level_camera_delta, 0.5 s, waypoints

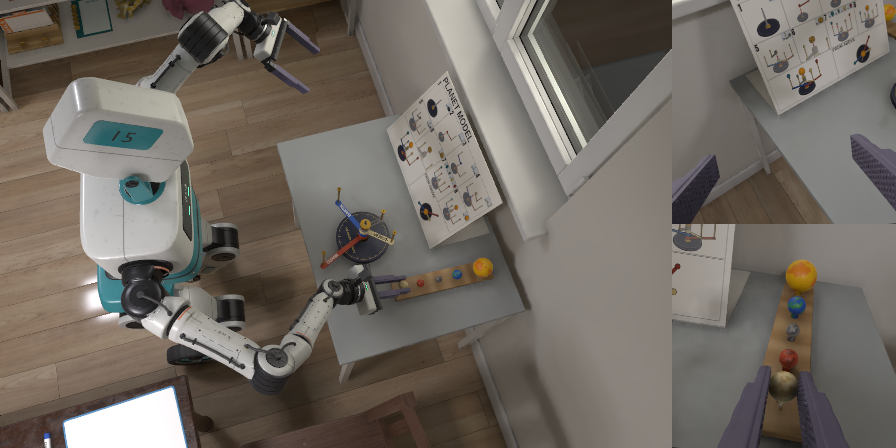R 230 1591 421, 81 53 24, 28 0 -96, 26. L -41 1380 988, 72 68 -17, -20 -4 -98, 128. Base. Camera 1646, 2 93 35, 100 -3 0

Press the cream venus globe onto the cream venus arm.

R482381566500495500474 L500500500 B500500500
